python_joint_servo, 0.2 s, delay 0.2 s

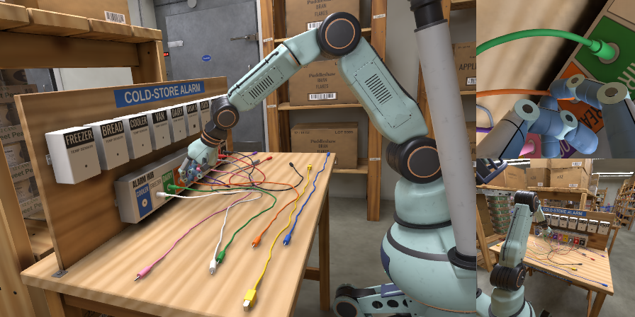R joints -14 13 100 -27 22 34, 604 110 67, 57 0 -82, 82 2 57, 15, tips 0 28 100, 9 -3 139, -9 -3 139. Torso joints 81. Base. Camera 103 909 371, 37 -89 -26, -93 -36 -8
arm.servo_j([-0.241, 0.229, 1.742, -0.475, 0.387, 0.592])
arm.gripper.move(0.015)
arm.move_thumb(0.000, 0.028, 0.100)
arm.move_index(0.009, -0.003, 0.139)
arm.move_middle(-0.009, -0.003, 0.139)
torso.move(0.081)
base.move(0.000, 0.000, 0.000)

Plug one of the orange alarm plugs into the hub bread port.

arm.servo_j([-0.231, 0.284, 1.645, -0.421, 0.414, 0.528])
arm.gripper.move(0.007)
arm.move_thumb(0.000, 0.028, 0.101)
arm.move_index(0.006, 0.004, 0.140)
arm.move_middle(-0.006, 0.006, 0.141)
